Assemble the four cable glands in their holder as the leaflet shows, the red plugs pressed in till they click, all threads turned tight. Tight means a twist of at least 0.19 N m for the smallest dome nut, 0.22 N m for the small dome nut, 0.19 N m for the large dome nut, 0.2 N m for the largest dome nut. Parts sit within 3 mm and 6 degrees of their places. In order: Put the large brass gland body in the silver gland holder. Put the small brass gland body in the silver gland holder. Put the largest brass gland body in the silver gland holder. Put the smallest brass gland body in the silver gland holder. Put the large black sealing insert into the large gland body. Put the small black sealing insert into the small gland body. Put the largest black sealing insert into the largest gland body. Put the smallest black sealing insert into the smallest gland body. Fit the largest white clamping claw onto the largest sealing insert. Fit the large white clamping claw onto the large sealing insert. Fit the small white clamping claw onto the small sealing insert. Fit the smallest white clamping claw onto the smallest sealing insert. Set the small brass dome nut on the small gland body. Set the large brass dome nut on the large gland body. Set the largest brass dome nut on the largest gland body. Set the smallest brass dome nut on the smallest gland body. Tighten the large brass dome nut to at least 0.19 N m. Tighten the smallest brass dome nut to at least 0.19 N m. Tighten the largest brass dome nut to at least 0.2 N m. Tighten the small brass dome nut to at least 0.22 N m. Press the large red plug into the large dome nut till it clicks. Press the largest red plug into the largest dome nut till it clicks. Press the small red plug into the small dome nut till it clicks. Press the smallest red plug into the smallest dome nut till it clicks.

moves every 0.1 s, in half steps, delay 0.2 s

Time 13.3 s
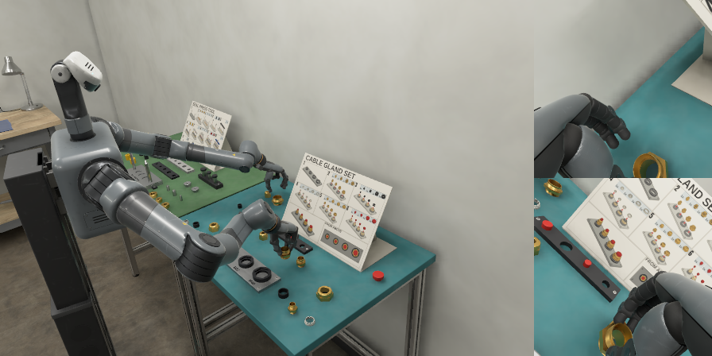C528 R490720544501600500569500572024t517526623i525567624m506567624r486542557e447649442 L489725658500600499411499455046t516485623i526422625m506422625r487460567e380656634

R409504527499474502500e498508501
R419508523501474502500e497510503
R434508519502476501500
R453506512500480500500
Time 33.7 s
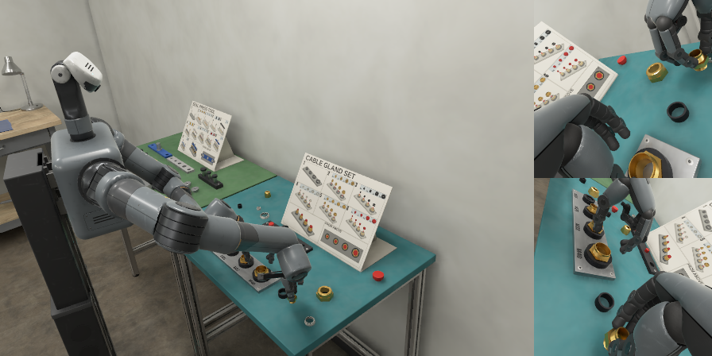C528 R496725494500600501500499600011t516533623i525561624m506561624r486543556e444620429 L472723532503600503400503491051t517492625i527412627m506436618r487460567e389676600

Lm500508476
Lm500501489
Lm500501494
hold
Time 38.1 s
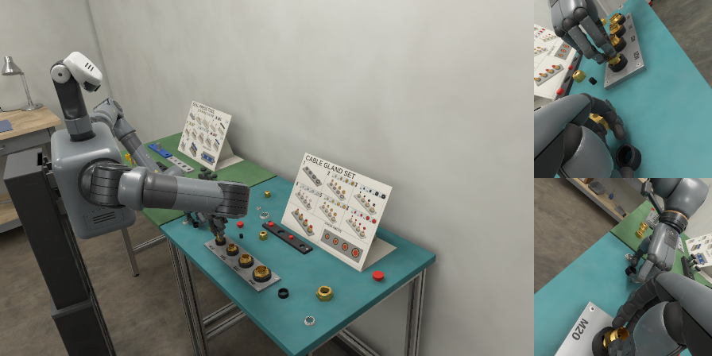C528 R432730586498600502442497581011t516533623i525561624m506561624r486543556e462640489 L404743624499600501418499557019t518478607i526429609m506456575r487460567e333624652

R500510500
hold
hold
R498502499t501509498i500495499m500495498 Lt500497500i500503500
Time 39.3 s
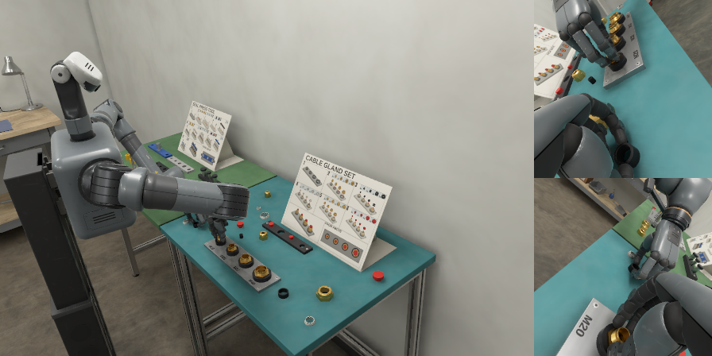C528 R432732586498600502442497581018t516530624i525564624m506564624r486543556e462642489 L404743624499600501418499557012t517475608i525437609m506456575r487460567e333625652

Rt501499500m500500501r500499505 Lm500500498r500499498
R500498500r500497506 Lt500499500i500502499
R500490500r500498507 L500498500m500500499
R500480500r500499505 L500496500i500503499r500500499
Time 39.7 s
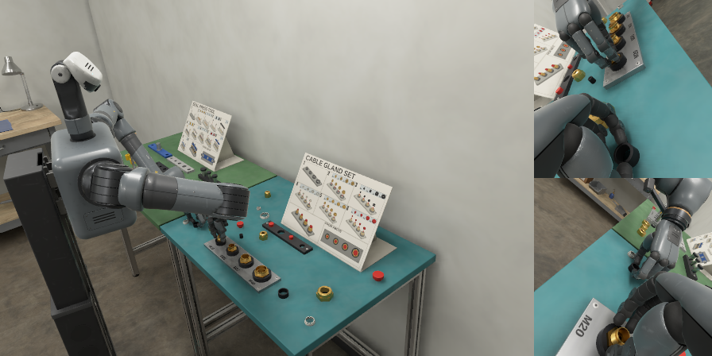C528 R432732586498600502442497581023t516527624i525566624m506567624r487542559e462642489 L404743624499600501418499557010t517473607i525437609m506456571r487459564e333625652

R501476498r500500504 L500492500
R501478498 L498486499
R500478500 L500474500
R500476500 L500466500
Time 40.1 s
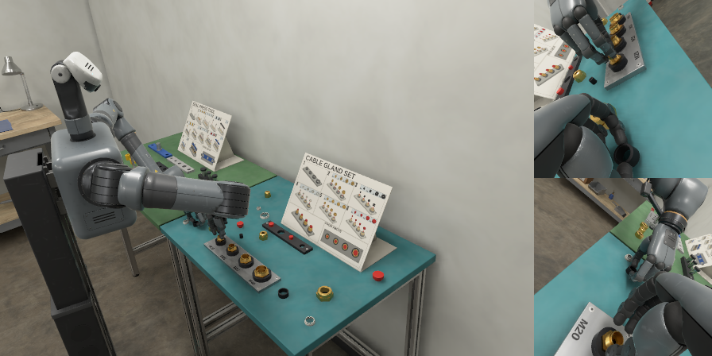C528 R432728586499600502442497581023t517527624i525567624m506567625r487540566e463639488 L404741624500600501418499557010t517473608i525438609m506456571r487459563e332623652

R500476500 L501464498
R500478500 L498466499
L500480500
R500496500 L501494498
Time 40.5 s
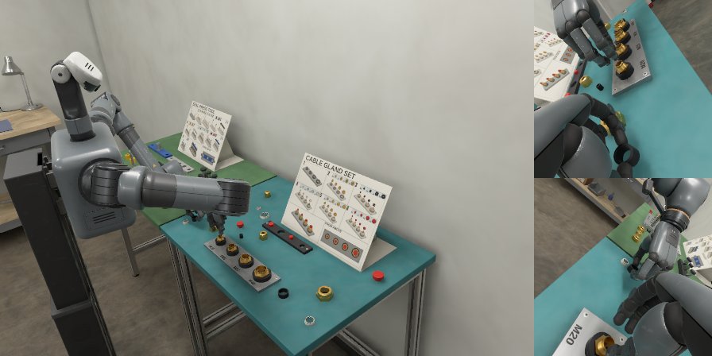C528 R432723586499600502442497581023t517527624i525567624m506567625r487540566e464637487 L404734624500600501417499556010t517473608i525438609m506456571r487459563e332616652

hold
L500500500
hold
Ri500501500
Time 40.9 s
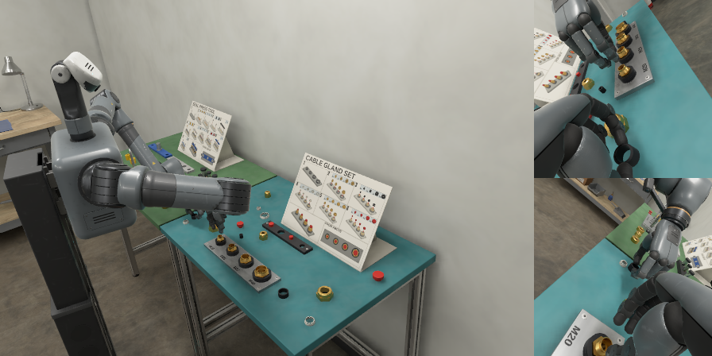C528 R432722586499600502442497581023t517527624i525567624m506567625r487540566e464636487 L404733624499600501417499556010t517473608i525438609m506456571r487459563e332615652

Rt500495501i501506502m500497498
Rt500483502i502518503m500484486
Rt500471501i503529501m500477468
Rt500469498i503530497m500484463
Rt500477496m500494472
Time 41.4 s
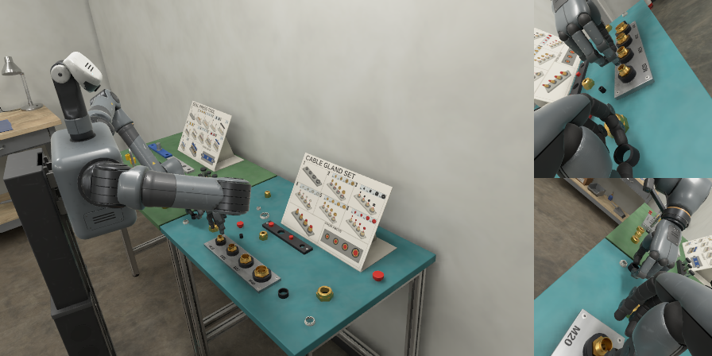C528 R432722586499600502442497581035t517516626i526580627m506555615r487540566e464636487 L404733624499600501418499557010t517473608i525438609m506456571r487459563e332615652

Rm500499486
Rm500498493
Rm500500495
R501500498498502499500t500502501i499494501m500501496 L501500498
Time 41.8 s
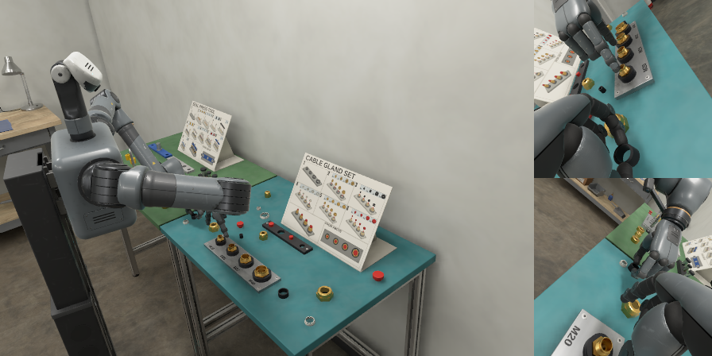C528 R432722586499600502442497581069t517488622i529605624m506544580r487540566e464636487 L404733624499600501418499557010t517473608i525438609m506456571r487459563e332615652

R508500488498508499500t500508501i499488501m500501498 L510498488
R520500474500516500500t500512502i499486499 L520496474500504500500
R532502459500522500500t500513501i499488494 L530494459500506500500
R540502445500526500500i499488487 L540492447500508500500
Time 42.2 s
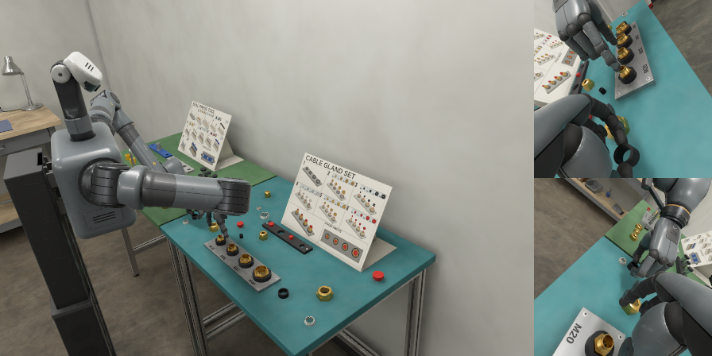C528 R433722584499600501445498584061t517492623i528595625m506544575r487540566e464636486 L405733623499600501418499557010t517473608i525438609m506456571r487459563e332615652

R550504433500530500500i499489486 L549490435500508500500
R558506425500530500500t500502495i499491491e490490416 L558488425500508500500
R564508418500530500500t500507489i500497496e484486415 L560488419500508500500
R565508416500528500500t500511484i500498499 L562488420500508500500
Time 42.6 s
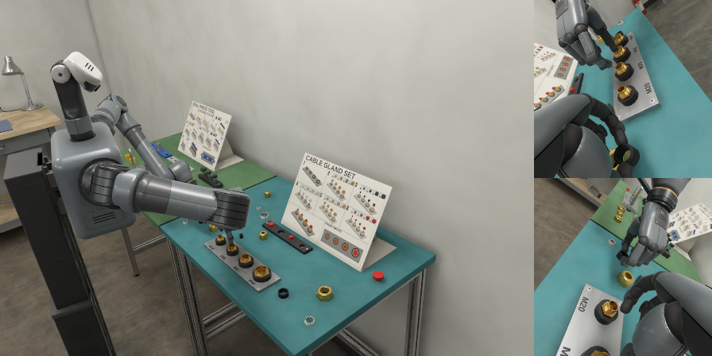C528 R443723572499600502464498593041t517503624i527578611m506544575r487540566e463637471 L415731610499600501421499562010t517473608i525438609m506456571r487459563e338620653

R566510415498528501500t500510488 L563488418500508500500
R566510415498530501500t500500502i500497500m500500499 L563488418501508498500
R567510415500530500500t500497505i500498500m500500497r500500498 L562490420501508498500e577530486
R568512413500530500500t500502497i500501500m500499500r500499500 L562490420498508499500e580528481
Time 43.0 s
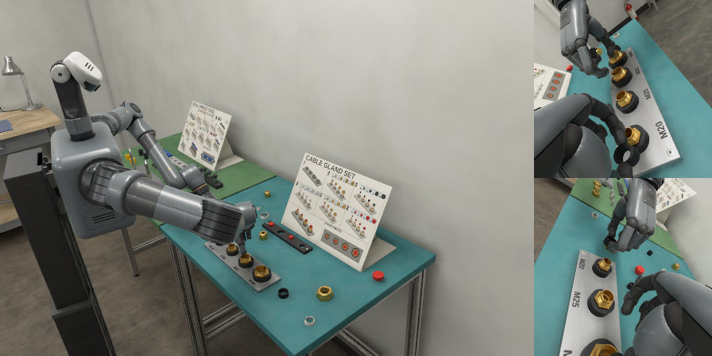C528 R459725551499600501488499599028t517515610i526574609m506544575r487540566e457633449 L430729590499600501426499567010t517473608i525438609m506456571r487459563e354631652

R567512415498530499500t500503494m500500501r500500501 L563490418498508499500e580528475
R567512415498528499500i500501500 L562492420500508500500e580526468
R566512415498528499500t500500499 L562492420501508498500e582522461
R563512418500530500500t500501500i500498500m500500499r500500499 L560492421501506498500
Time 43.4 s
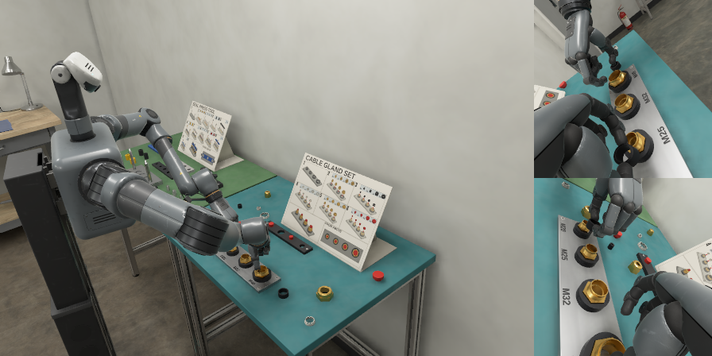C528 R472727535499600501508499600027t517516608i527575609m506544575r487540567e452630440 L442727574499600501429499571010t517473608i525438609m506456571r487459563e368635648

R558510427500530500500t500502499i500500501m500499500r500499500 L555494428500506500500
R549510437498528499500m500500501r500499500 L546496438500508500500
R536506454498524499500t500501500i500501500m500500501r500500501 L536496454499508498500
R525504470498518499500r500501500 L524498467
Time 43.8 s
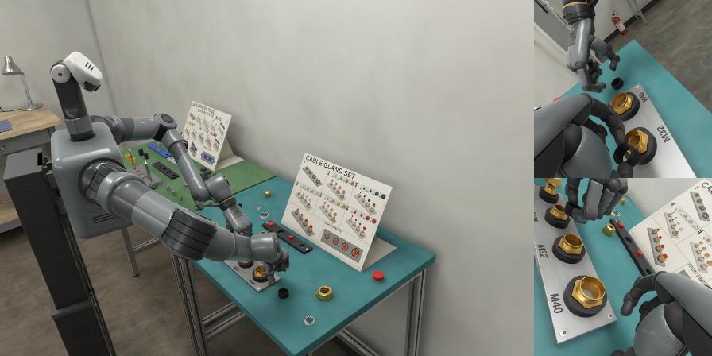C528 R485730518499600501530500595025t517517608i526574609m506543575r487540567e447627432 L455726558499600501433498575010t517473608i525438609m506456571r487459563e385639639

R513502485501510498500 L513498485501502498500
R503500497
hold
hold
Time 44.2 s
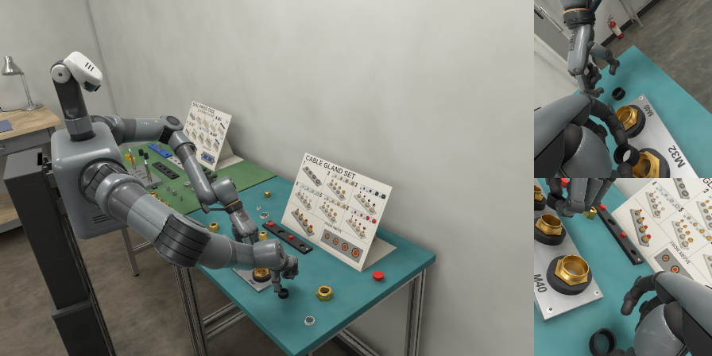C528 R490731512499600501541500591025t517518608i527575609m506544575r487541567e444628429 L460726552500600502436499577010t517473608i525438609m506456571r487459563e392640633

R498500499
hold
L500506500499500502500
L500520500503500503500
L502526499505500504500
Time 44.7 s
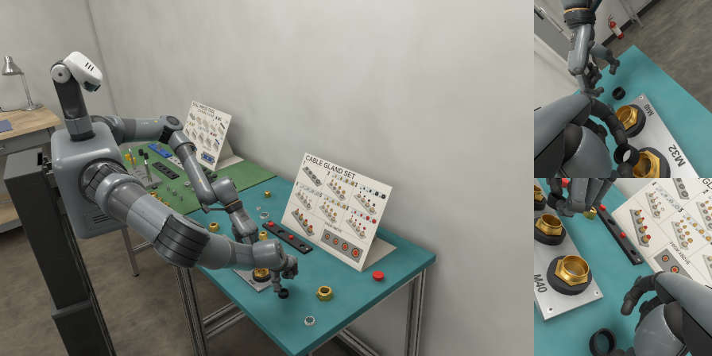C528 R490731512500600501540500591025t517518608i527575609m506544575r487541567e443628429 L460726552500600502436499577010t517473608i525438609m506456571r487459563e392640634

L502524499505500504500
L502520501505500504500
L500514500
L499510502
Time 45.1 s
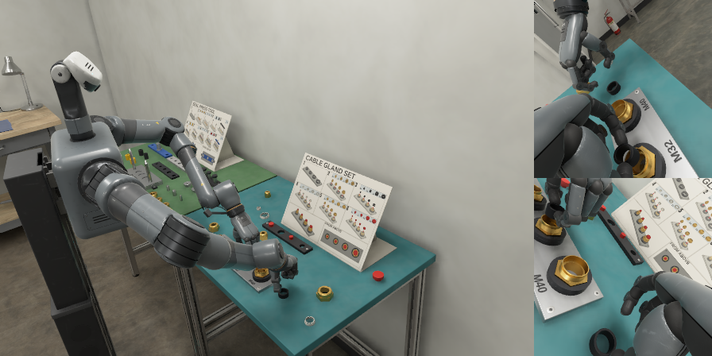C528 R490730512500600501540500591025t517518608i527575609m506544575r487541567e443628429 L460730552498600504436495577010t517473608i525438609m506456571r487459563e394641631

L498508499
L498508499
L500508500
hold
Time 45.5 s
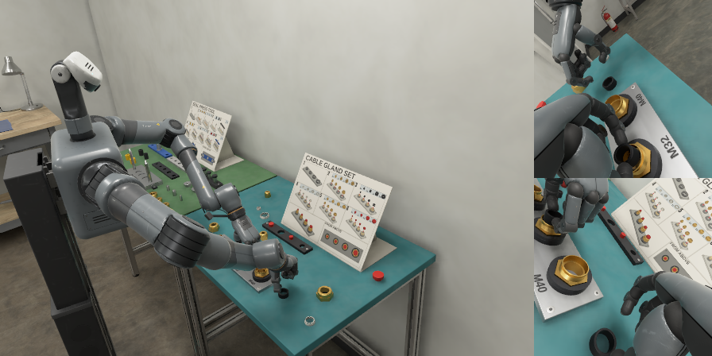C528 R490730512500600501540500591025t517518608i527575609m506544575r487541567e443628429 L460733552497600506436494577010t517473608i525438609m506456571r487459563e395643630

hold
hold
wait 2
L501502502
hold
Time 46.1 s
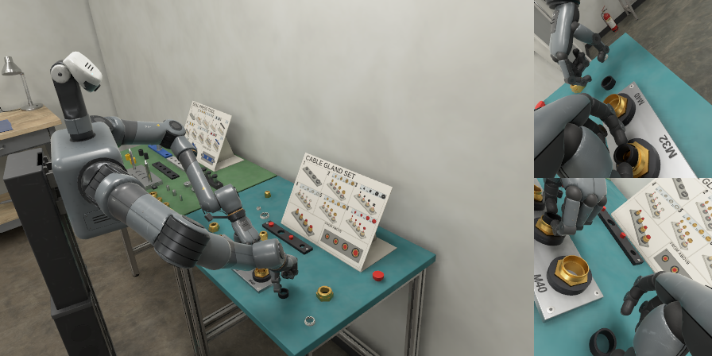C528 R490730512500600501540500591025t517518608i527575609m506544575r487541567e443628429 L460734552497600506436494577009t517473608i525439608m506456571r487459563e395643630

L499502502
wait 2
Li500501500
Li500501500
L499500502500502500500t500501500i500499500
L499498502t500502500i500498500
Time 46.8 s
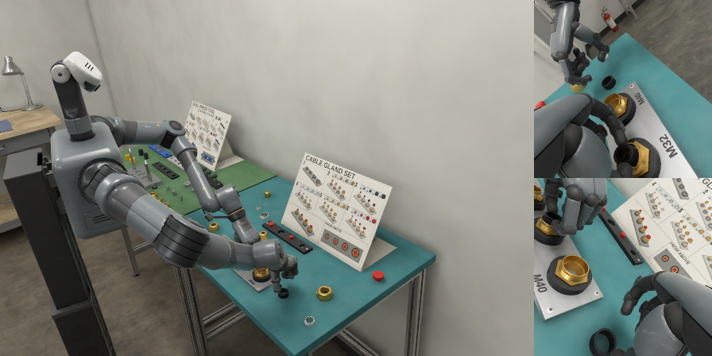C528 R490730512500600501540500591025t517518608i527575609m506544575r487541567e443628429 L460734552497600505436494577010t517473608i525439608m506456571r487459563e395643630

L498488506500498500500t500503500i500497500
L498476514499494498500t500504501i500497500
L497474534499492498500t500503500i500497500
L492480558500490500500t500500499i500496501m500500502r500500502
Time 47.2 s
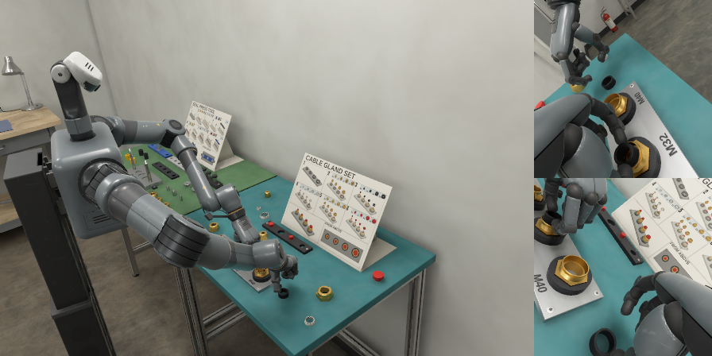C528 R490731512500600501540500591025t517518608i527575609m506544575r487541567e443628429 L460733553497600506436494577013t517475608i525436608m506456571r487459563e394642630

L490486580500488500500t500499499m500500503r500501503e461470541
L488492594498488499500m500500503r500501503e453470543
L488494603498488499500i500499500m500500502e449464542
L487496606501488498500r500500501e450464536
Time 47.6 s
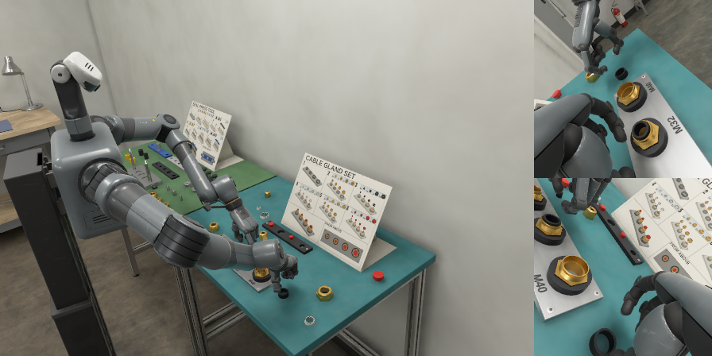C528 R490730512500600501540499591025t517518608i527575609m506544575r487541567e443628429 L458728565498600505430495572017t517477607i526432609m506456572r487459564e388638638

L488498609501488498500m500500501
R500500500 L486500608498488499500
L488502609498488499500
L488504609500488500500
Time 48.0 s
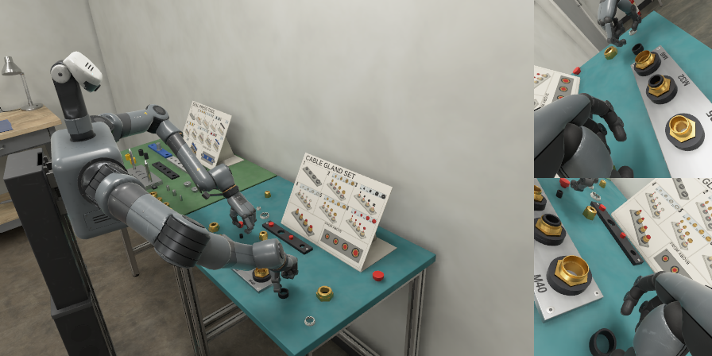C528 R490730512500600501540500592025t517518608i527575609m506544575r487541567e443628429 L456727588499600504424496565017t517477607i526431609m506456574r487460566e377631646

L489504607500488500500
L488506609500488500500
L488506609500488500500e488478505
L488506609500488500500e464510511
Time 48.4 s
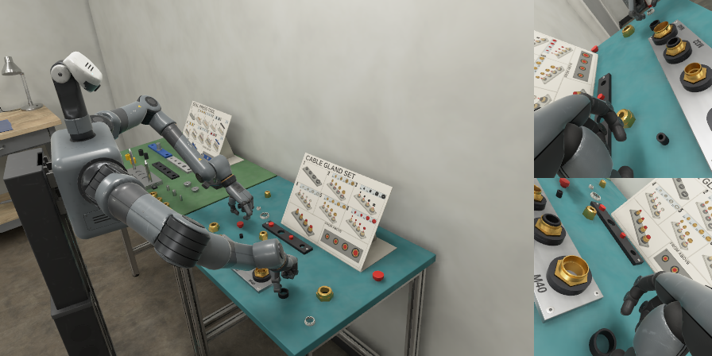C528 R490730512500600501540500591025t517518608i527575609m506544575r487541567e443628429 L453728612499600503418498558017t517477607i526431609m506456575r487460566e370622649

L485510606498490499500e457532511
L487508606498490499500
L488508596500488500500
L490510578500488500500
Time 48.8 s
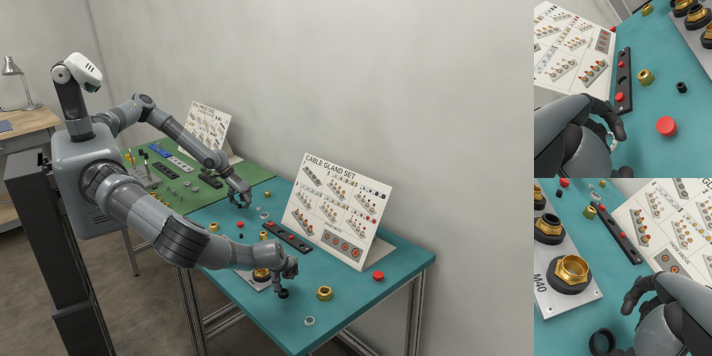C528 R490730512500600501540500591025t517518608i527575609m506544575r487541567e443628429 L450730638500600501413499549017t517477607i526431609m506456575r487460566e362624652

L494508559500490500500
L495506540500492500500
L498502520
hold
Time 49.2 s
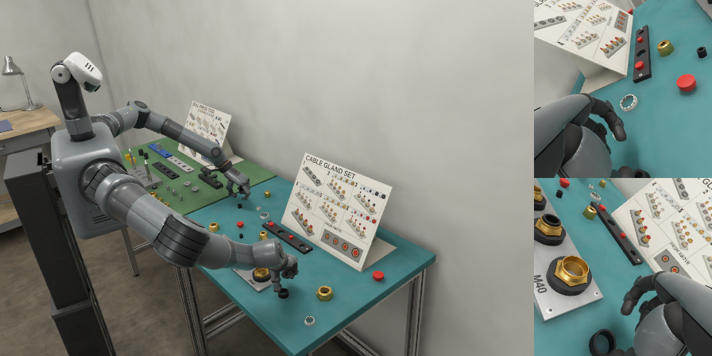C528 R490730512500600501540500591025t517518608i527575609m506544575r487541567e443628429 L448732653500600501410499543017t517477607i526431609m506456575r487460566e359628652

L500500500
hold
hold
hold
hold
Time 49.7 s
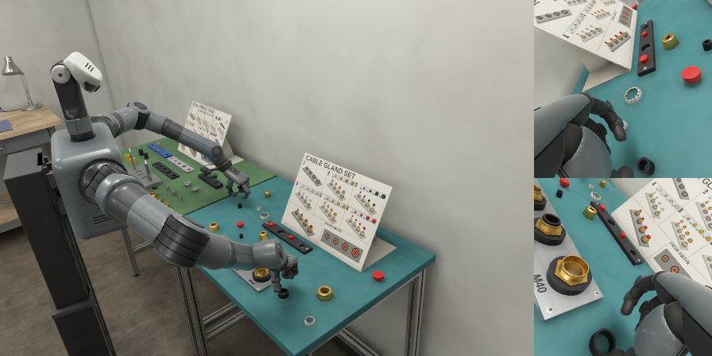C528 R490730512500600501540500591025t517518608i527575609m506544575r487541567e443628429 L448732655500600501409499541017t517477607i526431609m506456575r487460566e359629652

L499498498
hold
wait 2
R502522501 L499522502i500501499
R501542502 L498542501t500499500i500502499m500500498r500500499
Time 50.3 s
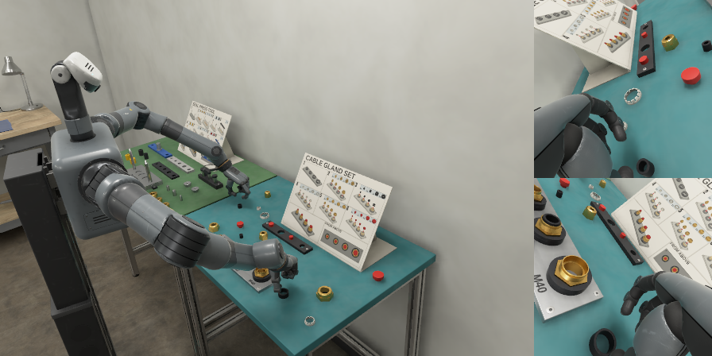C528 R490730512500600501540500591025t517518608i527575609m506544575r487541567e443628429 L448732655500600501409499541017t517477607i526431609m506456575r487460566e359629652

R501546504 L498546499i500501500m500499500r500500501
R503538503 L500536500t500499500i500501500m500500499r500500499e512522493
R502526501 L498526499500500500500t500499500i500501500m500500498r500500498
R499518498 L498518499m500500501r500500501
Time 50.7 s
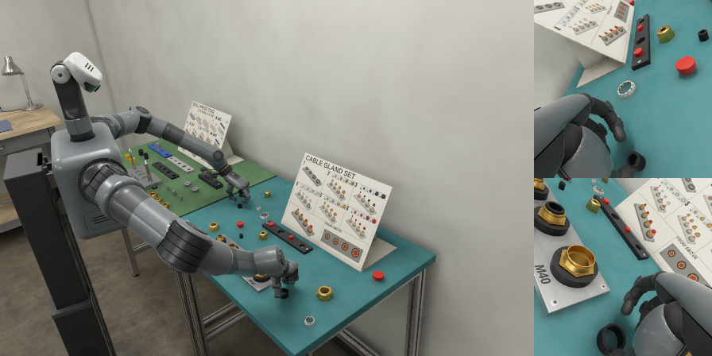C528 R490737513500600501540500592025t517518608i527575609m506544575r487541567e444634431 L448739655500600501409499541016t517476607i526433608m506456574r487460566e360634651

R498508499 L500508500t500499500i500501500m500501500r500499500
R500504500 L500504500i500500501m500500502r500500502
Lr500500501
Li500499500
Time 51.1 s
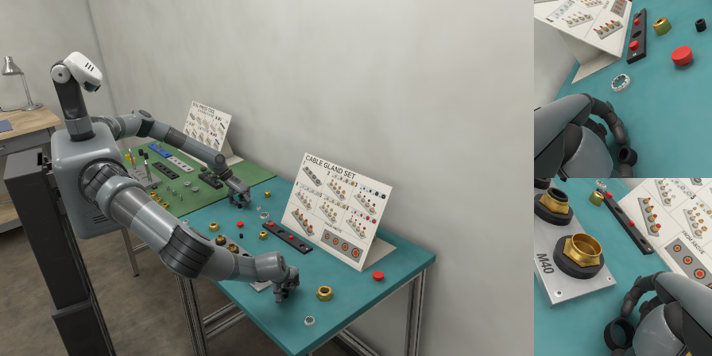C528 R490742513500600501540499591025t517518608i527575609m506544575r487541567e444637432 L448743655500600501409499541014t517475607i526434608m506457574r487459566e362637650

hold
hold
Rt500505500i499495500 Lt500495500i500505500
hold
Ri499495500 Li500505500
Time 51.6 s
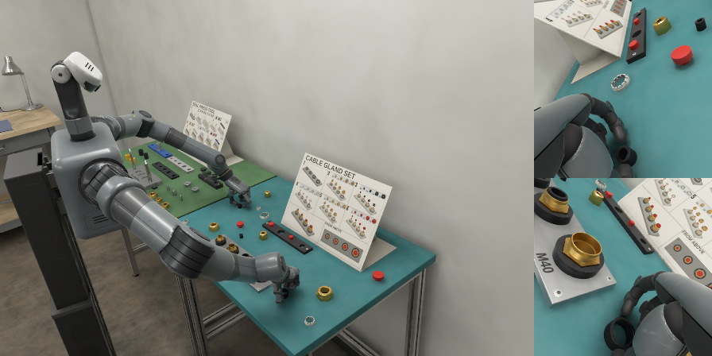C528 R490742513500600501540500591025t517518608i527575609m506544575r487541567e444637432 L448743655500600501409499541014t517475607i526433609m506456575r487460567e362637650

Rt500502500i499495500 Li500505500
Rt500499500i500499500 Lt500503500i500501500
Rt500498499i500499499m500500498r500500499 Lt500502500i500501499m500500498r500500499
Rt500499499i500500499m500500497r500500498 Li500500499m500500497r500500497
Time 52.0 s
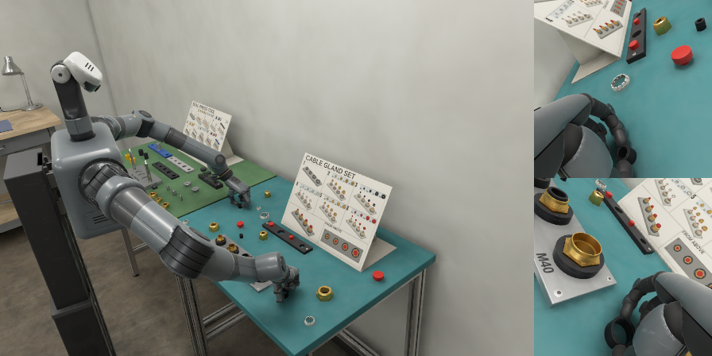C528 R490742513500600501540500591017t517523608i526569609m506544575r487541567e444637432 L448743655500600501409499541007t517471607i525438609m506456575r487460567e362637650

Rt500501499i500498499m500500497r500500497 Lt500498500i500502500m500500497
R500494500i500498500m500500498 L500494500i500502500m500500498r500500498
R500488500m500500498r500500498 L500488500
R498478501t500501500 L499478496t500498499i500502499m500500499r500500499
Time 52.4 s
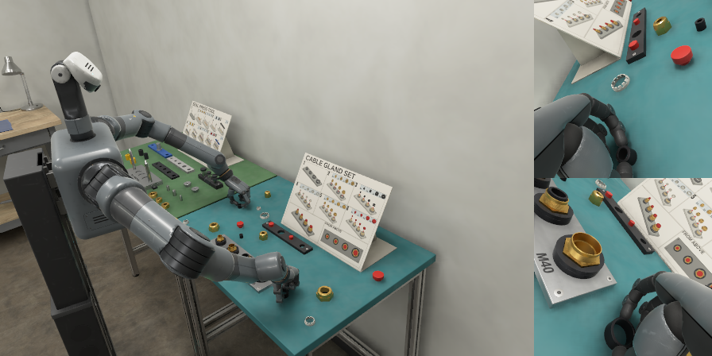C528 R490742513500600501540500591018t517522607i526568608m506544572r487541564e444637432 L448743655500600501409499541008t517472608i525440609m506456572r487460564e362637650

R495466503500498500500 L499466489500502500500
R491458510500496500500t500501500 L499458473500506500500
R487460517500494500500i500498500 L498458449499508502500
R481466524500494500500t500501500 L499462429500508500500e505452505
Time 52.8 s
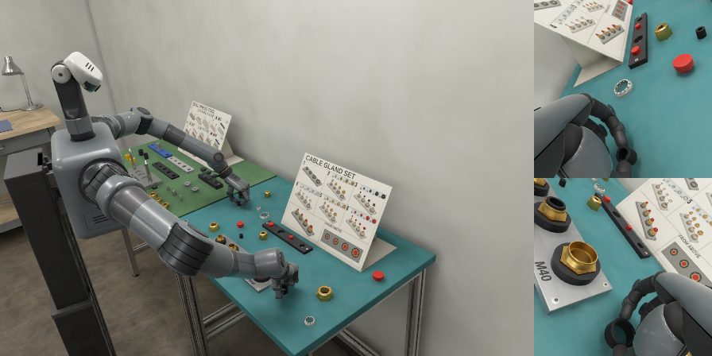C528 R490737513500600501540499592016t517523607i526567609m506544571r487541563e444634431 L448738654500600501409499542007t517471607i525440609m506456571r487460563e361633651

R478470527500494500500 L499468415500508500500e514446502
R477476529500494500500t500502500 L500474413500508500500e519452499
R480482528500494500500i500498499e503498503 L500480417498506499500e526456495
R477484529500494500500e507496506 L497486420498506501500e520472495
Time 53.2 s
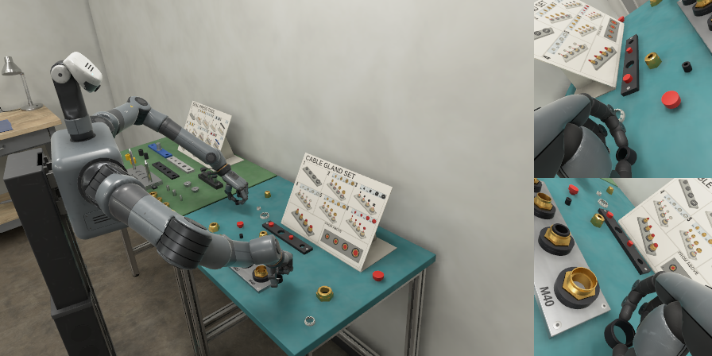C528 R486729518500600501536499593015t517523607i526566609m506544571r487541563e444630430 L447730640500600501412499547006t517471607i525440609m506456571r487460563e361623652

R477486529500494500500e507498506 L496488418498508501500e495510505
R474488532500494500500i500498500e503502503 L498488412500508500500e476538506
R471488536500494500500t500501500e506510508 L497488408501506498500e479546502
R471492538500494500500 L498490404501506498500
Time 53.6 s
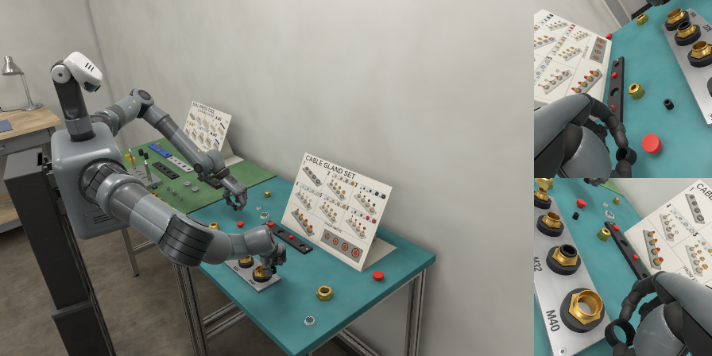C528 R481726525500600501531499595013t517525607i526565608m506544571r487541563e445630431 L447726620499600500415499553006t517471607i525440609m506456571r487460563e362621652

R474498532500494500500 L498494404500508500500
R477502529500494500500 L500496402498508499500
R486504519 L501498401499508498500
L498500402501508498500
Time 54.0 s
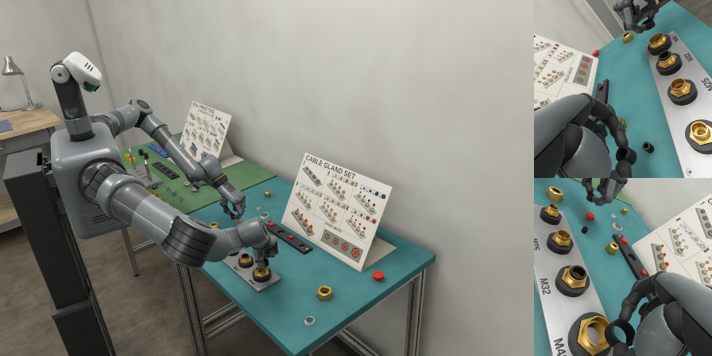C528 R475724532500600500527500596013t517525608i526565609m506544571r487541563e447633434 L446724599499600501418499557006t517471607i525440609m506456571r487460563e362630651

L498502412500508500500
L497504420498508499500
L498506439498506499500
L500506456500506500500
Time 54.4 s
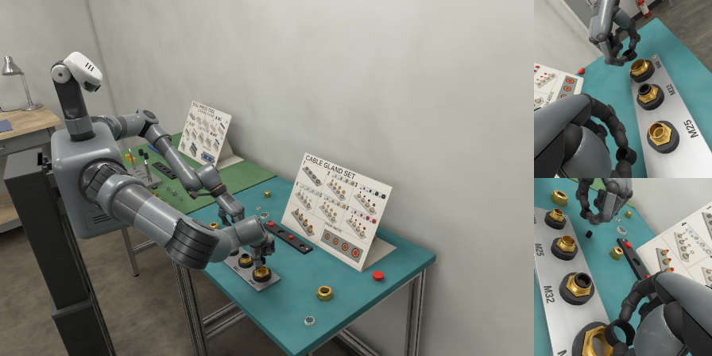C528 R474725534500600500526500597013t517525608i526565609m506544571r487541563e447634434 L446725578500600501421499562006t517471607i525440609m506456571r487460563e368640647

L501506475
hold
L498500499
hold
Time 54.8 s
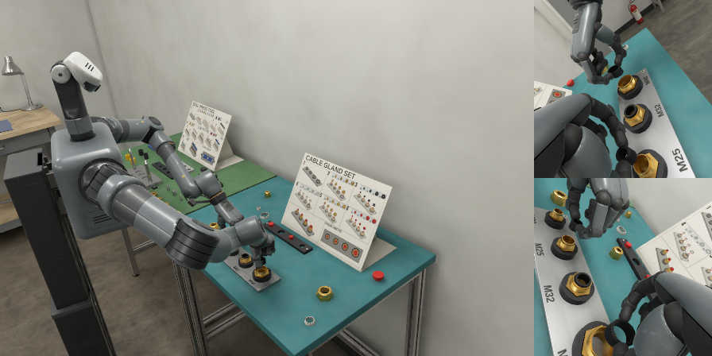C528 R474725534500600500526500597013t517525608i526565609m506544571r487541563e447634434 L446726570500600501424499564006t517471607i525440609m506456571r487460563e371643645

hold
R498510499 L500510500
R498522499498500501500 L502522501
R498524499 L502526501
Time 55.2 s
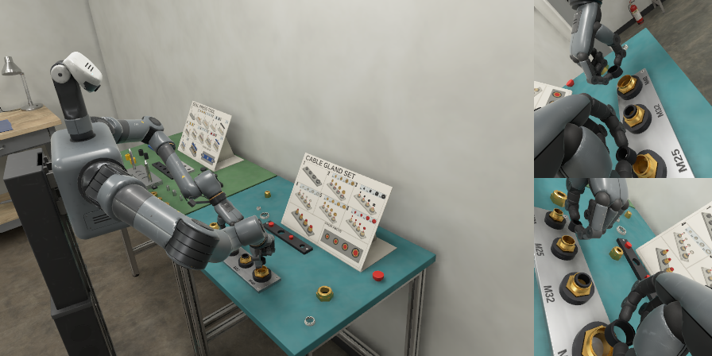C528 R474725534500600500526500597013t517525608i526565609m506544571r487541563e447635434 L446726570500600500424500564006t517471607i525440609m506456571r487460563e370643645

R500522500 L501522502499500502500
R500518500 L499518502
R500512500 L500512500
R498508499 L498510499
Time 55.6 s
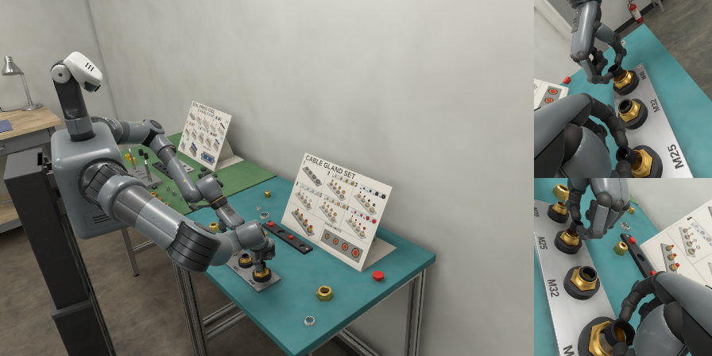C528 R473730534500600499526501597013t517525608i526565609m506544571r487541563e447638435 L446731570499600500424499565006t517471607i525440609m506456571r487460563e371646644

R498508499 L500508500
R500508500 L500506500
R500506500 L500506500
R500504500
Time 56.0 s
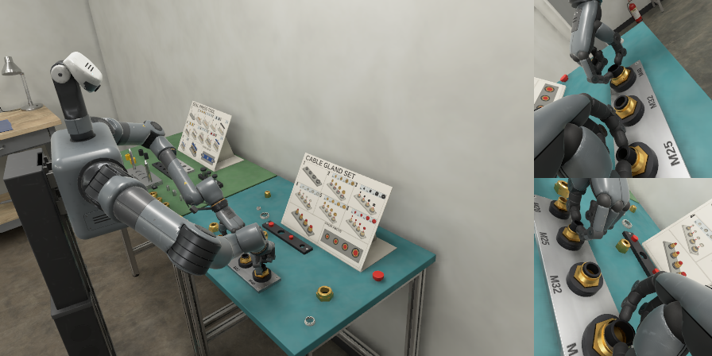C528 R473732534500600499526501597013t517525608i526565609m506544571r487541563e447639436 L446733570499600500424499565006t517471607i525440609m506456571r487460563e371647644

L500502500
hold
hold
hold
